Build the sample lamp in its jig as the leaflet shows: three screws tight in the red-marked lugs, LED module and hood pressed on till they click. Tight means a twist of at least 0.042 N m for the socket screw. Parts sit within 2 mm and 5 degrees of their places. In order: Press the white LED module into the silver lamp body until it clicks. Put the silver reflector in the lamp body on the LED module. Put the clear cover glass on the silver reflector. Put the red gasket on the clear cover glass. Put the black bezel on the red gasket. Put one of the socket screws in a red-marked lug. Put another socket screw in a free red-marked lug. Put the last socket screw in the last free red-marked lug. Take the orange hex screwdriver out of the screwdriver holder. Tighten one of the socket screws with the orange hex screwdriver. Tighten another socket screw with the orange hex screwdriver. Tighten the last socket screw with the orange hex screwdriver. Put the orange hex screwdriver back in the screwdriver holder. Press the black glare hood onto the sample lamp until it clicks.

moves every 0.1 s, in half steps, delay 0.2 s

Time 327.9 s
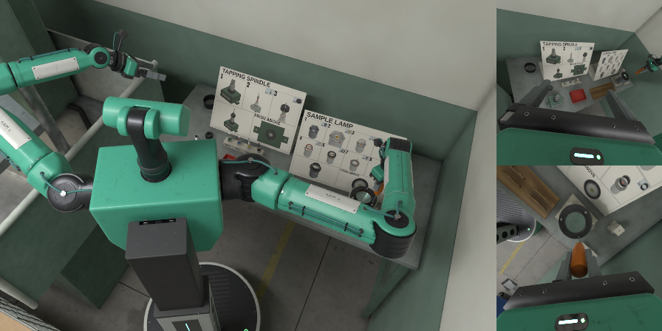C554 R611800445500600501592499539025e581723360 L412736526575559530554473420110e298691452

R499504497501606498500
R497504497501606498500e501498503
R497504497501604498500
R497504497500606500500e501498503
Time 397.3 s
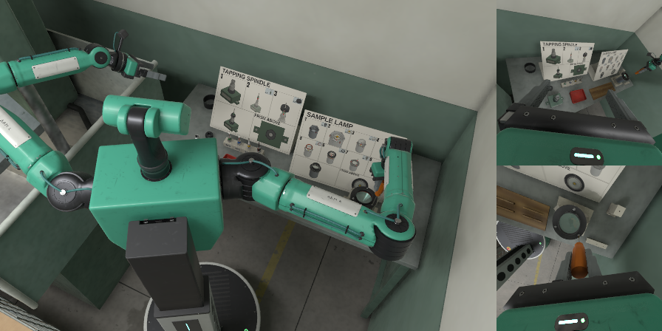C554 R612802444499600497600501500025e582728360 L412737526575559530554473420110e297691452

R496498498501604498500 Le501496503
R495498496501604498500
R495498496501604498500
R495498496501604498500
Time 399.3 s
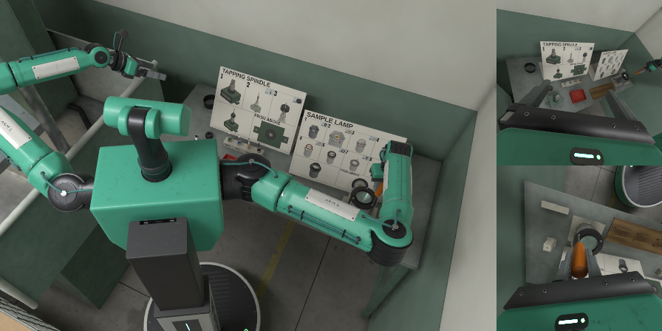C554 R611802444500600505400500499025e580728356 L412736526575559530554473420110e298691451

R499496497499494502500
R499492497500486500500
R498490499500462500500
R499490497500424500500e504506506
R499494497500400500500e504508506 Le501500503
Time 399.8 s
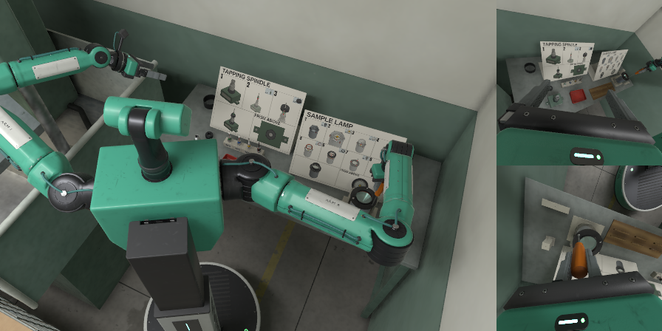C554 R612801444499600504400500491025e580728357 L413736526575559530554473420110e298691451

R499498497500394500500e505506509
R499498497500392500500
R498496499500390500500e505502509
R499498497500392500500
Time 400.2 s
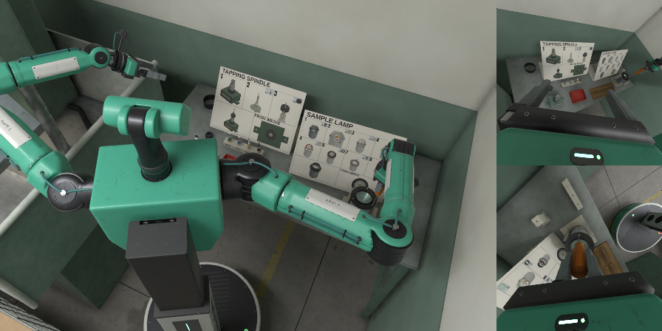C554 R612800445497600503433500426025e580729357 L412736526575559530554473420110e297691452

R499496497500392500500e504506506
R499496497500392500500
R499498497500392500500e503500508
R499498497500392500500
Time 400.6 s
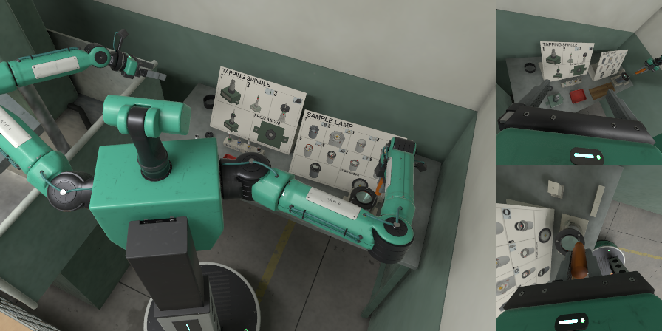C554 R612800445496600500509500400025e581730359 L412736526575559530554473420110e297691452

R498496499499392502500e503506503
R498496499499390502500
R499500497502390501500e502496505
R497498497502392501500e499502497
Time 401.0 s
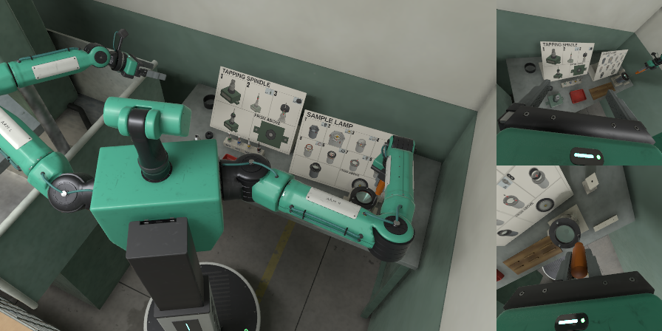C554 R612800445497600497579500439025e582730360 L412736526575559530554473420110e297691451

R497494497500392500500e499504497
R498496499500392500500
R498498499499390502500e500500500
R498498499499392502500
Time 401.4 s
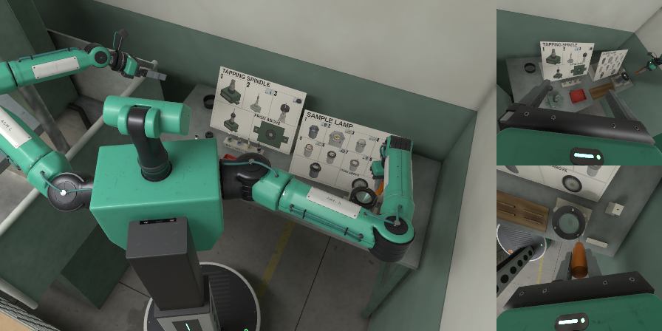C554 R612800444501600497599500517025e582729360 L412736526575559530554473420110e297691451

R499498497500392500500e497502492
R497496497500392500500
R497498497500392500500e498500499
R496498498499392502500e497506492
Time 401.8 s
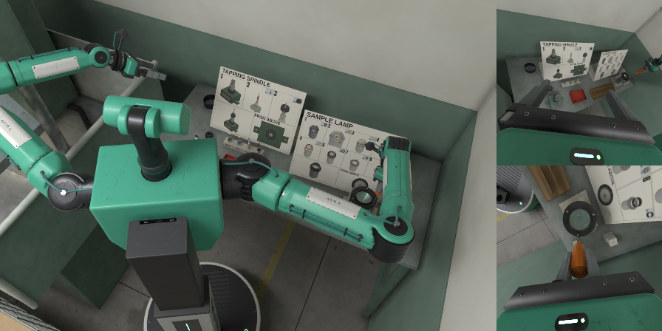C554 R612800445503600499555500583025e581729359 L412736526575559530554473420110e297691451

R496496498499392502500
R499496497500390500500e498498499
R497500497500390500500
R497496497500416500500e498508495
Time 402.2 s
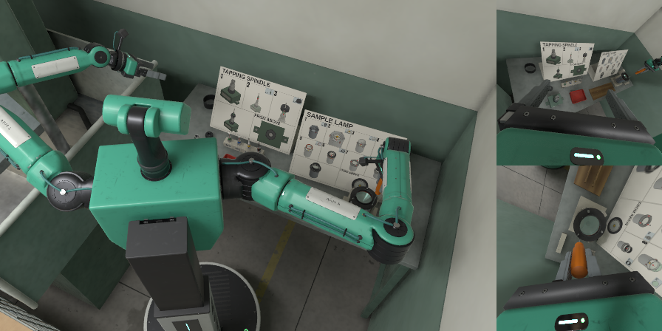C554 R612800445503600501477500597025e580728358 L412736526575559530554473420110e297690452

R499496497500460500500
hold
hold
R496496498500500500500
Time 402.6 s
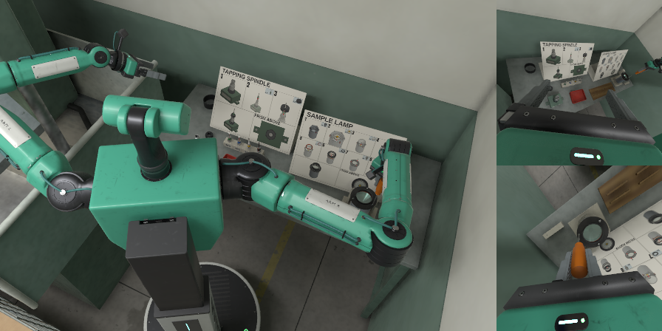C554 R612800445502600503433500575025e580729357 L412736526575559530554473420110e297690452

R496500498500504500500
R496504498500512500500
R498506499500538500500
R498502499501576498500e503504503
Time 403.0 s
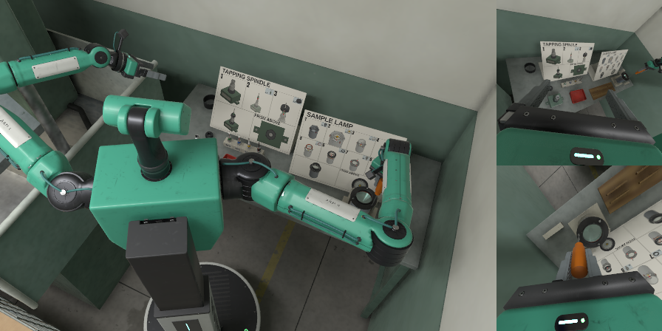C554 R612801445502600503435500576025e580729357 L412736526575559530554473420110e297691452

R498498499503600499500
R499498497503608499500e503502508
R499498497502608501500
R499498497501608498500e503506503
